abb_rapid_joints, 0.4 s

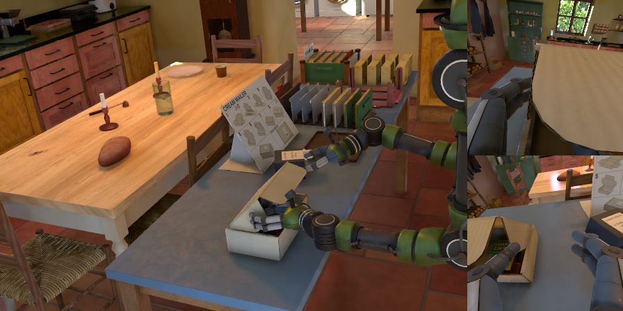R joints 11 -14 114 65 -65 40, 562 -188 158, 90 9 -43, 7 -100 -5, 81, tips 0 -49 145, 12 49 147, -12 49 147. L joints -9 -9 94 90 -30 1, 614 100 130, 99 1 -10, 1 -100 0, 0, tips 0 -8 140, 12 -22 146, -12 -23 146. Torso joints 624. Base. Camera 43 1287 915, 43 -81 -41, -90 -42 -11
T_ROB_R: MoveAbsJ [11.4,-13.6,114.3,65.0,-64.8,40.1], vmax, fine, tool0;
T_ROB_R: g_MoveTo 80.9;
T_ROB_R: Set_thumb [0.0,-48.7,145.3];
T_ROB_R: Set_index [11.5,49.3,146.8];
T_ROB_R: Set_middle [-11.5,49.4,146.5];
T_ROB_L: MoveAbsJ [-9.3,-9.2,94.0,90.4,-30.4,0.9], vmax, fine, tool0;
T_ROB_L: g_MoveTo 0.0;
T_ROB_L: Set_thumb [0.0,-7.5,140.2];
T_ROB_L: Set_index [11.5,-22.1,145.7];
T_ROB_L: Set_middle [-11.5,-23.0,146.1];
Set_torso [624.5];
Set_base [0.0,0.0,0.0];

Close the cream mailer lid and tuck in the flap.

T_ROB_R: MoveAbsJ [15.6,10.9,97.7,70.7,-95.2,58.0], vmax, fine, tool0;
T_ROB_R: g_MoveTo 79.4;
T_ROB_R: Set_thumb [0.0,-48.0,145.9];
T_ROB_R: Set_index [11.5,47.2,146.7];
T_ROB_R: Set_middle [-11.5,48.3,146.9];
T_ROB_L: MoveAbsJ [-9.3,-9.2,94.0,90.1,-30.4,1.4], vmax, fine, tool0;
T_ROB_L: Set_thumb [0.0,-16.5,134.2];
T_ROB_L: Set_index [11.5,-13.2,144.2];
T_ROB_L: Set_middle [-11.5,-13.1,143.1];
Set_base [0.0,-0.1,0.0];
